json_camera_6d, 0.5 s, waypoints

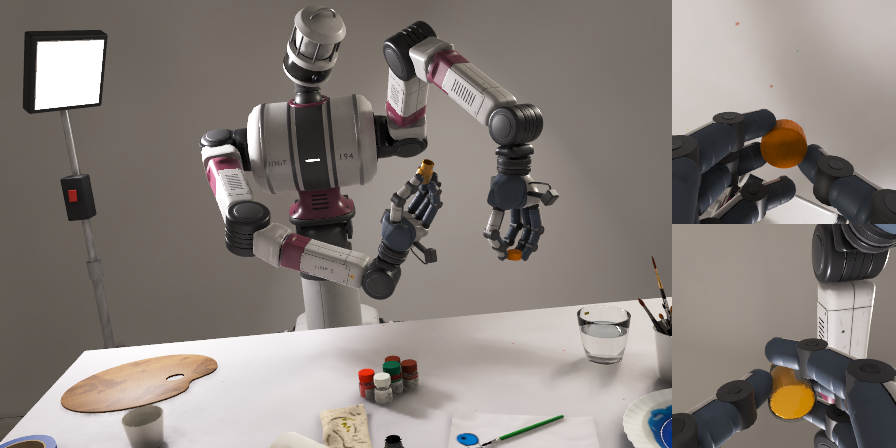R 165 -80 1220, 30 -82 -49, 78 -8 62, 19, tips 0 -15 143, 23 -2 142, 0 22 147, -23 16 147. L 326 48 1209, 3 96 27, -88 15 -45, 17, tips 0 17 145, 23 -14 146, 0 -17 146, -23 2 143. Camera 550, -10 -97 -22
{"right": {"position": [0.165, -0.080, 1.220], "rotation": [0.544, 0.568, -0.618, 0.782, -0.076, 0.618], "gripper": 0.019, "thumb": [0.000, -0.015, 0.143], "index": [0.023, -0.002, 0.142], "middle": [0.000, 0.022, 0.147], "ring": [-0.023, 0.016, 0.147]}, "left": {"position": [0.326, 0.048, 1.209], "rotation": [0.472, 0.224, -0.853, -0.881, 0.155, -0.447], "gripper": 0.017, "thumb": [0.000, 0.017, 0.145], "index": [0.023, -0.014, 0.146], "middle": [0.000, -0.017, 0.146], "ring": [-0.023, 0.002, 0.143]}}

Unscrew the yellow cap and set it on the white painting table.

{"right": {"position": [0.165, -0.080, 1.220], "rotation": [0.544, 0.569, -0.617, 0.782, -0.076, 0.618], "gripper": 0.005, "thumb": [0.000, 0.001, 0.136], "index": [0.023, -0.002, 0.142], "middle": [0.000, 0.007, 0.143], "ring": [-0.023, 0.004, 0.142]}, "left": {"position": [0.348, 0.170, 1.234], "rotation": [0.340, 0.180, -0.923, -0.936, 0.161, -0.313], "gripper": 0.002, "thumb": [0.000, 0.002, 0.138], "index": [0.023, -0.002, 0.141], "middle": [0.000, -0.007, 0.142], "ring": [-0.023, 0.002, 0.143]}}
